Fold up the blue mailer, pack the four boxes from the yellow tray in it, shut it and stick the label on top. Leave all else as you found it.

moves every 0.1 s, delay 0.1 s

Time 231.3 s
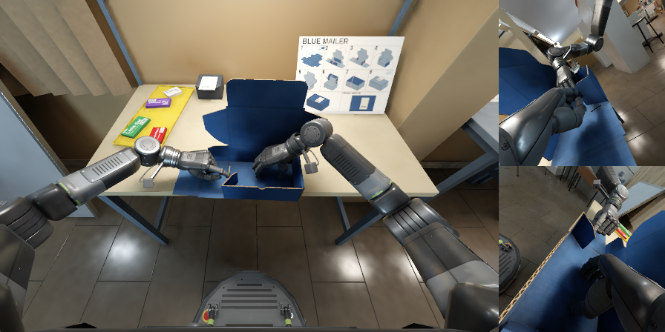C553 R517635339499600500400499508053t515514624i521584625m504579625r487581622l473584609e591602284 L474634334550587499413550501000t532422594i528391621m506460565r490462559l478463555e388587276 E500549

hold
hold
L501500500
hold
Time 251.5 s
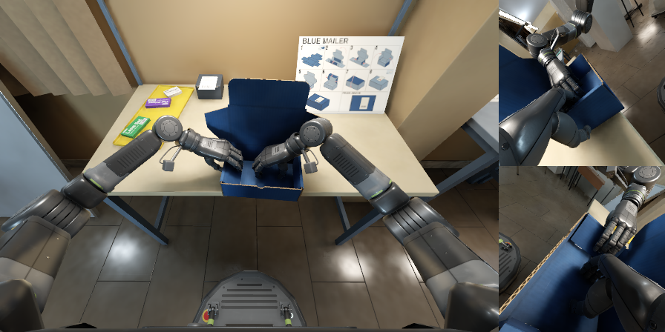C553 R517634339500600500400500508054t515514624i521584625m504581625r487581622l473584609e591601284 L480629342523597508403522508043t516470623i521408626m504414625r488411622l472410609e399593283 E500549

Lt500495499i500503500
Lt500495499i500503500m500507499r500502500
Lt500495499i500503500m500507499
Lt500495498i500504500m500508499r500502500
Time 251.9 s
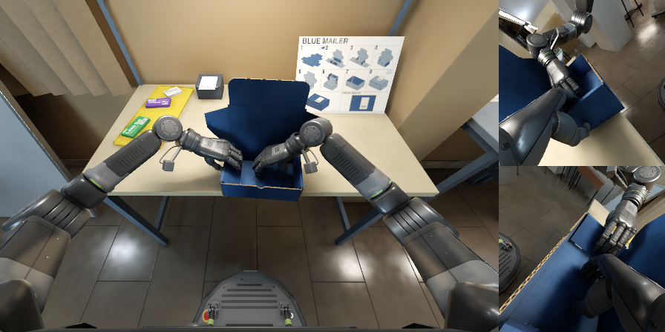C553 R517634339500600500400500508054t515514624i521584625m504581625r487581622l473584609e591601284 L480629342523597508403522508037t516465622i520411626m504416625r488412622l472410609e399593283 E500549

Lt500493498i500504500m500508499r500502500
Lt501492498i500504500m500508499r500502500
Lt501491498i500504500r500503500
Lt501490497i500505500m500508499
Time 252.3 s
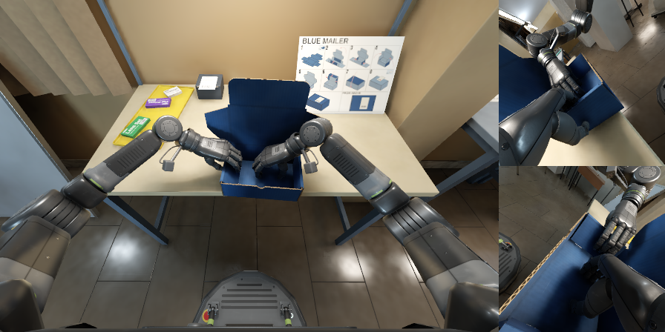C553 R517634339500600500400500508054t515514624i521584625m504581625r487581622l473584609e591601284 L480629342522597508403522508029t516462621i520416626m504419625r488415622l472410609e399593283 E500549

Lt501489496i500505499m500509499r500503500
Lt501487495i500506499m500510498r500503500
Lt501484494i500506499m500510498r500503500
Lt502483493i500506499m500509498r500504499
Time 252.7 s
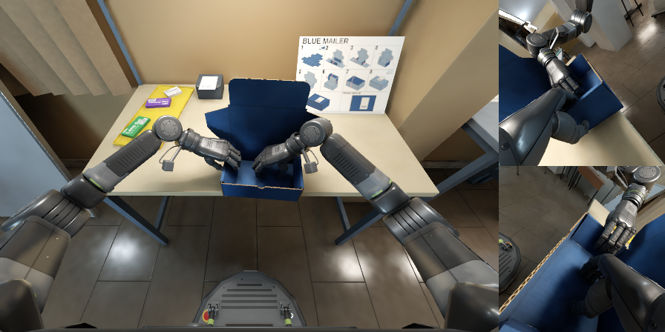C553 R517634339500600500400500508054t515514624i521584625m504580625r487581622l473584609e591601284 L480629342522597508403522508022t516460621i520422626m504424625r488418622l472410609e399593283 E500549

Lt502482493i500505499r500504499
Rt500499500 Lt502481492i500506499m501509498r500504500l500501500
Lt502480491m501510498r500503500
Ri500499501 Lt502479491i500507499m501511498r500503500
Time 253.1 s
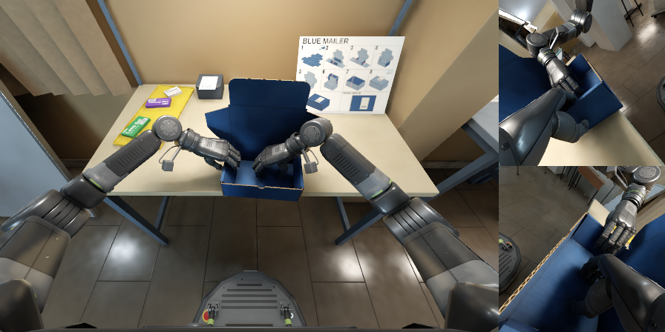C553 R517634339500600500400500508054t515514624i521584625m504580625r487581622l473584609e591601284 L480629342522597508403522508019t516459621i520424625m504425625r488423621l472411609e399593283 E500549

Lt502478490i500508499r500504500l500502500
Lt503477489i500509498m500512497
Lt503475488m500513497
Rt500501500 Li500509498r500504499l500502500
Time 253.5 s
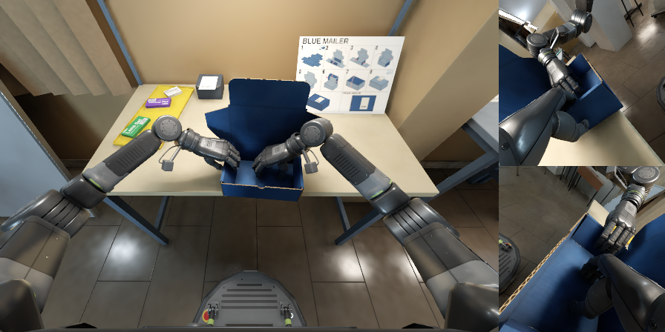C553 R517634339500600500400500508054t515513624i520583625m504581625r487581622l473584609e591601284 L480629342522597508403522508018t516459622i521425625m504425626r488425622l473414609e399593283 E500549

hold
Lt503475487
Ll500501500
hold
hold
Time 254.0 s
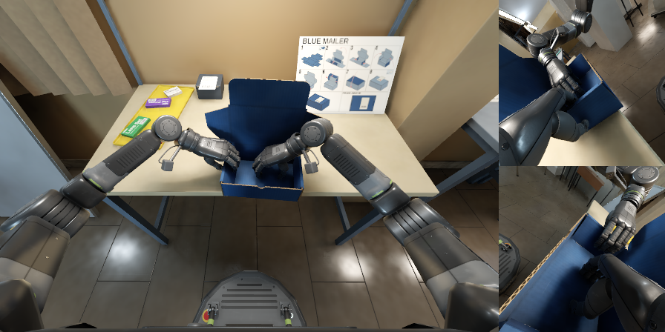C553 R517634339499600500400499508054t515513624i520583625m504581625r487581622l473584609e591602284 L479629342522597508403522508018t516458622i521426625m504426626r488426621l473416609e399593283 E500549

L502499500
L500499500
L499499500
L498499501
L497499501
Rt501501501i501498500 L496499501t503475488i500510499m500514496l500501500
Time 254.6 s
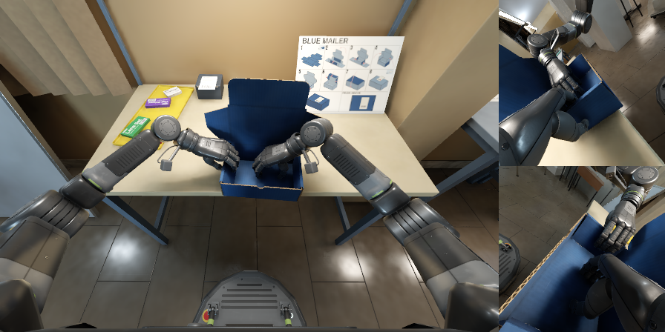C553 R517634339499600500400499508054t515514624i520584626m504581625r487581622l473584609e591601284 L479629342523597508403522508017t516458622i521425625m504425626r488425621l473416609e399593283 E500549

L495499501
L495499501
Rt500501500i500497500
Lt502477488i499513498m501516495l500501500
Rt501500500
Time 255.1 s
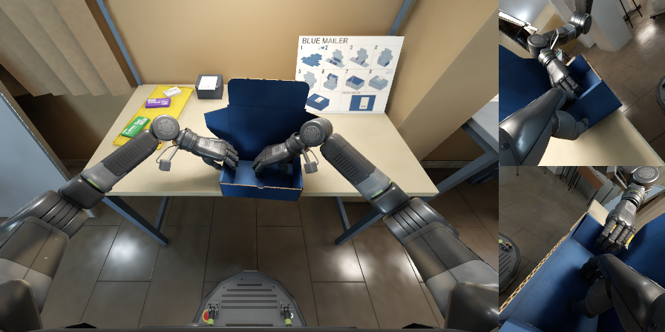C553 R517634339500600500400500508053t515515624i521585625m504581625r487581622l473584609e591601284 L478629342523597508403522508017t516456622i521424626m504424627r488424621l473418609e398593283 E500549

Rt500499500
Ri500498500
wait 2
L499499501500499505500t501488495i500506499m500509498r500502500
L502499500501499510500t500501500i500501500m500501500r500501500
L506499500501499514500i500499500m500499500r500499500l500499500
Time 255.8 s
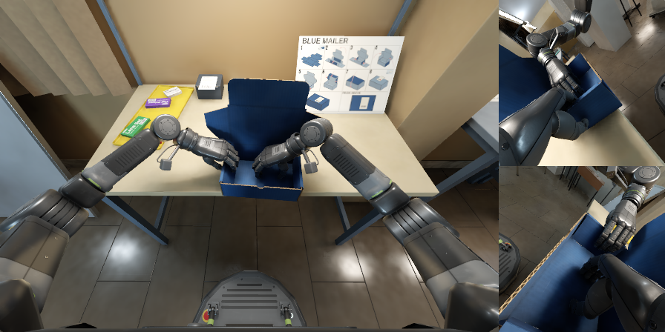C553 R517635339500600500400500508053t515514624i521585625m504580625r487581622l473584609e591601284 L478628342519598508402519508018t516457622i520423626m504424627r488424622l473418609e398592283 E500549

L508500500501499515500t500501500i500498500m500498500r500498500l500498500
L509501500501500515500i500498500
L509501500501500515500r500499500l500501500
L508501499501500514500t500497499r500502500l500503500
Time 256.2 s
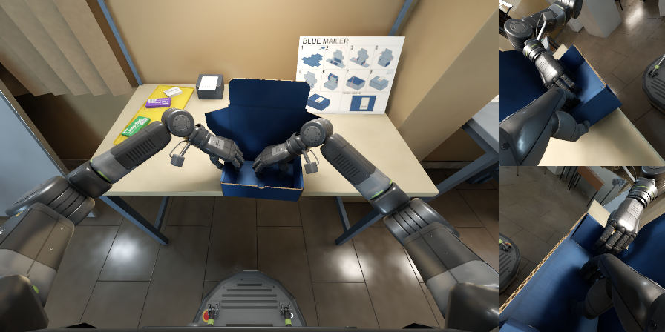C553 R517635340500600500400500508054t515514624i521584625m504580625r487581622l473584609e591601284 L480628342500600510400499508026t516462624i520421626m504421627r487422622l473416609e402588289 E500549

L506501499501500511500t500495498r500503500l500504500
Lt500493497r500504500l500504500
Rt500500501 L503501500500501503500t500491497r500504500l500504500
Lt500489496r500504500l500505500
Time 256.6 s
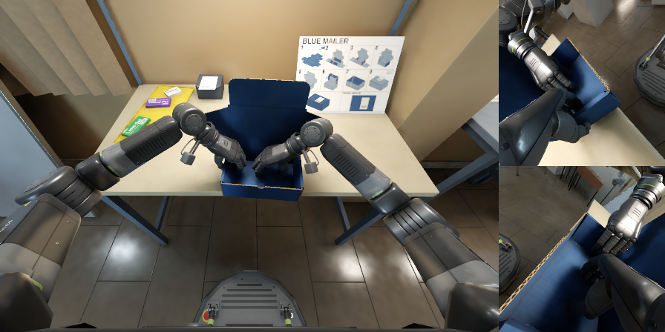C553 R517635339500600500400500508054t515514624i521584625m504580625r487581622l473584609e591601284 L481628342487599511401486507028t516464624i520421626m504421627r487425622l473421609e406585293 E500549

L503500500500500500500t498502500i501503500m500503499r500500499l499501500
Rt500499500 L502500500t499504501i501505500r500499500l499504500
Lt499504501i500505500l500504500
Lt500496499i500502500m500503499l500503500
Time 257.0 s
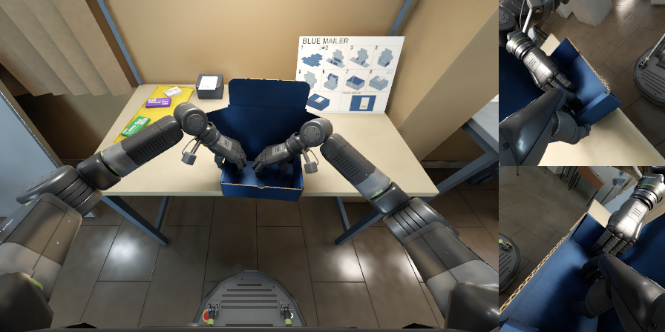C553 R517635339500600500400500508054t515514624i521584625m504580625r487581622l473584609e591601284 L481628342487599511401486508030t516468625i521424626m504423626r487425622l472426609e406585293 E500549

Lt502482493i499507498m500506498r500502500
Rt500499501 Lt503470487i500514497m500509498r500504499
Rt500500501 Lt503469486i500515497m500508498r500505499
Li500514497m500508498r500504499
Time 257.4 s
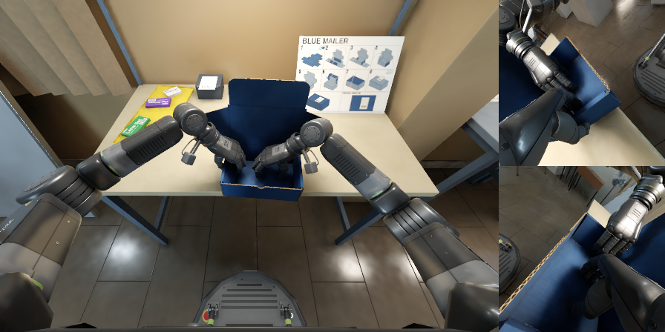C553 R517635339500600500400500508054t515514624i521584625m504580625r487581622l473584609e591601284 L481629342487599511401486507022t516464623i521426625m504427625r487428621l473427609e406585293 E500549

Li499514497m500508498r500503500l500501500
hold
Rt500499500 Lr500503500
L503499499500501496500r500503500
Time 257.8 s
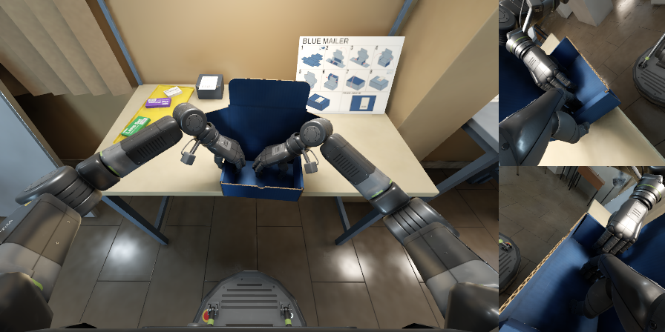C553 R517634339500600500400500508054t515514624i521584625m504580625r487581622l473584609e591601284 L481629342487599510401486507019t516463623i520429625m504429625r487430621l473428609e406585293 E500549

L502499499499500492500
L501499499499500490500r500503499
L501499500499500490500t504473487e491504492
L501499500499500489500
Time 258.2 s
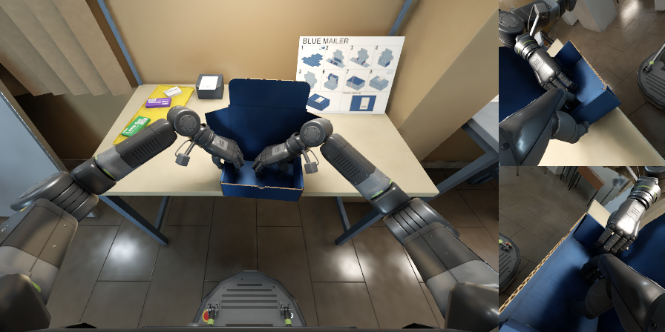C553 R517635339500600500400500508054t515513624i521584625m504580625r487581622l473584609e591601284 L480629342496599510400495508016t515461622i520430625m504430624r487431621l473428609e404587290 E500549

L501499500499500489500t504475488r501504499
L501498500499500488500t504476488
L501498500499500488500t504478489
L501498499499500488500
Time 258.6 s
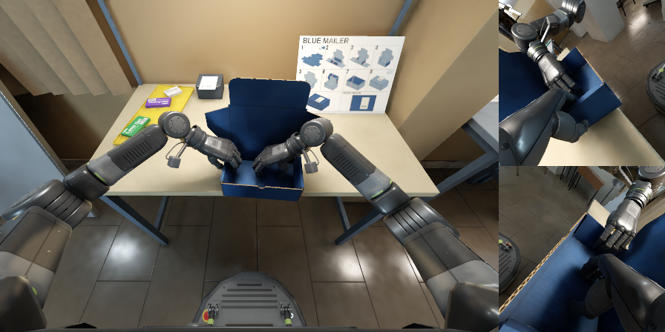C553 R517634339500600500400500508054t515513624i521583625m504580625r487581622l473584609e592601284 L480629342511599508401510508012t516458621i520432624m504431624r488432621l473428609e401589287 E500549

L501498499499500489500t504477489i500511497m500506498r500504499l500503500
L502498499500500492500
L503498500500500496500r500505499
L504497499m500506499l500502500
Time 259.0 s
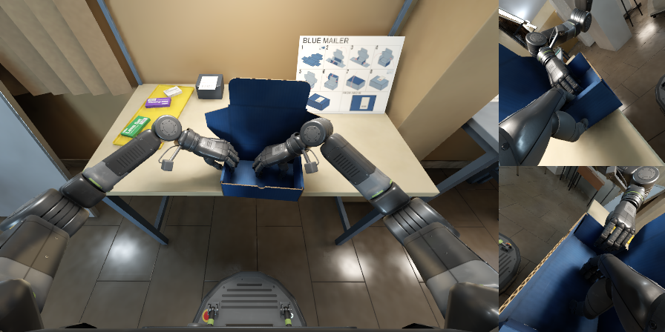C553 R517634339500600500400500508054t515513624i521583625m504580625r487581622l473584609e592601284 L479629342522597508403522507006t516455621i521435624m504433624r488433621l473430609e399592283 E500549

Lt503479490r500505499
L504497499
Lt503479490i500508498r500504499l500502500
Lt504478490r500505499
Li500509498m501504499
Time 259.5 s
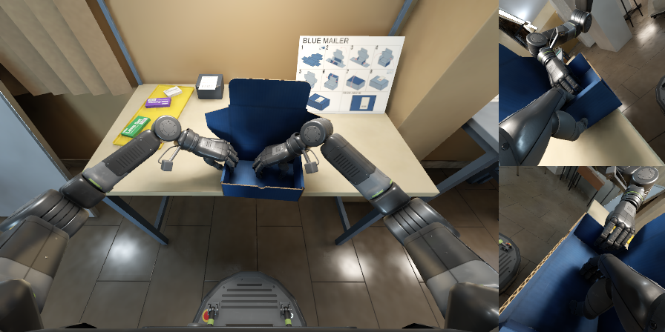C553 R517634339500600500400500508054t515513624i521583625m504580625r487581622l473584609e592601284 L479629342522597508403522508004t516455621i521436624m504435624r487434621l472432609e399592283 E500549

Ll500502499
Lr501506498
hold
L506498500500500501500t503483492i500506498m500503499r501505498
L508498501501501505500t502487494i500503499m500502499l500501500
L510498501501502508500t501490496i500501500m500501500r500504499
L509499500501501509500t501492497m499500500r500503499
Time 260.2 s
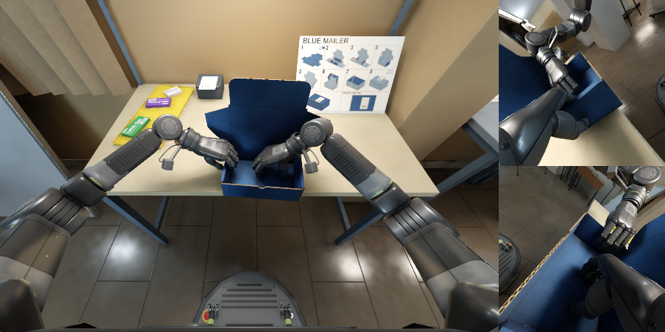C553 R518634339500600500400500508054t515512624i521582625m504580625r487581622l473584609e592601284 L480629343518598508402517509005t517456622i521436624m505435624r488435621l473432609e401591286 E500549

Rt501502501 L508500500501500510500t501492497i500499500m500499500r500502499
Rt501503500 L506501500501500511500t501493498
Rt501504500 L506503500501500512500t500494498
Ri500501501 L506504500501500511500t500492497i500502500r500499501
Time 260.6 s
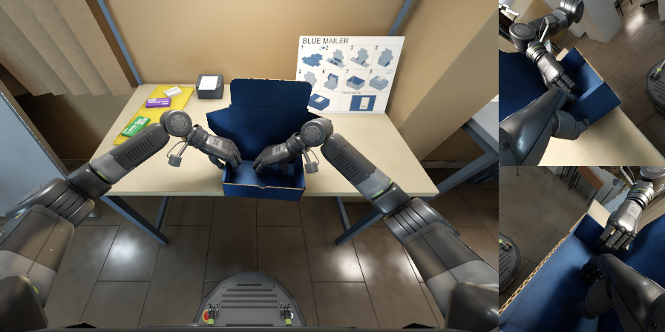C553 R518634340500600500400500508055t515511624i520581625m504580625r487581622l473584609e592601284 L480629343506599509401505510007t517457623i521435624m504435624r488436620l472433609e402589289 E500549

L505504499501500510500
L505503499501500509500t500492497i500501500
L504503499501501507500
Lr500501500
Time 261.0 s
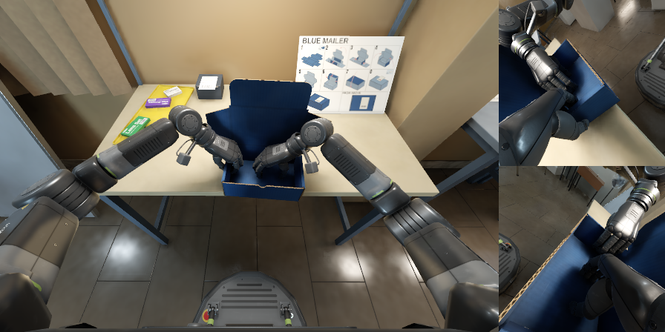C553 R517634339499600500400499508055t515511624i520581625m504581625r487581622l473584609e591601284 L480630343490599511401489509008t516458623i521436625m505434624r488435621l472433609e405586293 E500549

L503502500
hold
Rt501503500 Lr500501500
R502510498 Lt500492497
R502503498
R502497498 L503501499500499500500
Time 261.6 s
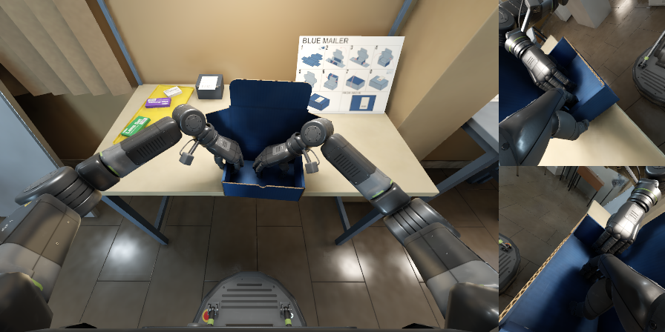C553 R517634339499600500400499508055t514511624i520581625m504581625r487581622l473584609e591601284 L480630343488599511401487510008t516458623i521436625m505434624r488437621l472433609e406585293 E500549

R502496500499495499500i501501500 L502501494500495500500
R501496501500491500500t500499501i501500500 L501501490500491500500t500492497i500502499m500501500r500501500
Rt500498500 L500501490t501493498
Lr500503499
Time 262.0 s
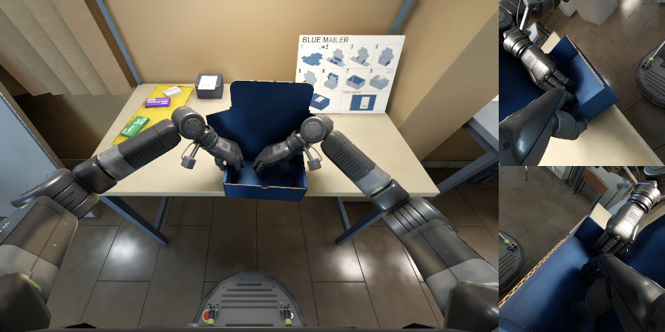C553 R518633339500600499400500500054t515513625i521582626m504581625r487581622l473584609e590600285 L481630340488599510401488502007t516456622i521435624m504434625r488435622l472433609e403586290 E500549

R500498499500499500500 L499501497499499500500
hold
R500499500 Li499503499m500502499
hold
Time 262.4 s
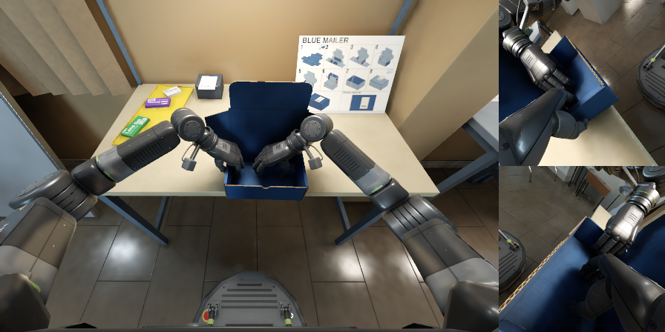C553 R518633339500600499400500499054t515512624i521581626m504581625r487581622l473584609e590600285 L481630340488599510401488501006t516456623i521435624m504434625r488436621l472433609e403586290 E500549

Lt501497499i500502500m500501500r500501500
Lt500499500i501500500m500500501r500500501
Lt500501500i501499500m500499500r500499500l500499500
Lt500502500i500498500m500498500r500498500l500498500
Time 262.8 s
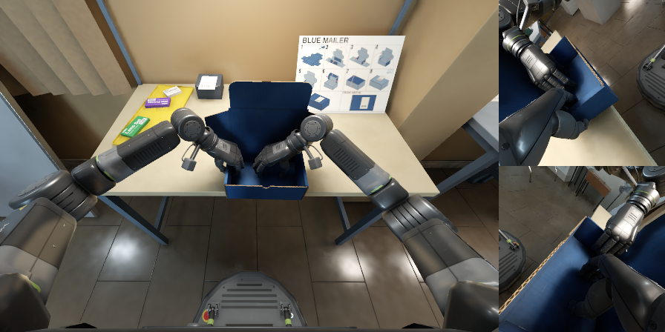C553 R518633339500600499400500499054t515512624i521581626m504581625r487581622l473584609e590600285 L481630340488599510401488501008t516457623i521434625m504434625r487435622l472433609e403586290 E500549

Lt500502500i500497500m500497500r500497499l500497500
L500499499t500503500i500497500m500497500r500497500l500497500
Ll500499500
Lt500506500l500501500
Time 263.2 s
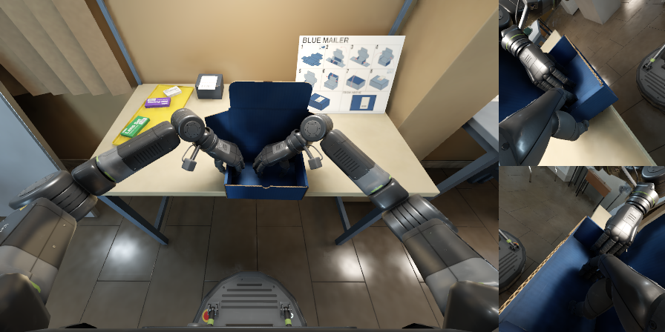C553 R518633339500600499400500499054t515512624i521581626m504581625r487581622l473584609e590600285 L481630340488599509401488501013t516459623i521431624m504431625r487432621l473430609e403586290 E500549

Lt500510501i500500501m500501500r500502500
Lt500511501m500502500r500502500
Li500502500m500503500
Li500503500
